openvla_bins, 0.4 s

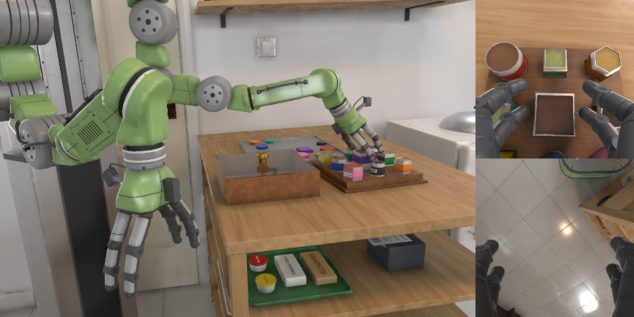R -124 154 582, 4 96 27, 49 -25 83, 126, tips 18 -74 147, 18 74 147, -18 74 147, -18 -74 147. L 389 -26 1139, 60 73 34, 22 25 -94, 64, tips 18 40 146, 18 -40 147, -18 -39 147, -18 39 147. Base. Camera 1226, -4 -96 -27

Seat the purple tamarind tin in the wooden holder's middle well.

128 128 128 128 128 128 255 128 128 128 128 128 128 128 128 128 128 128 128 127 108 122 128 128 128 73 128 116 128 128 140 128 128 140 128 128 116 128 128 128 128
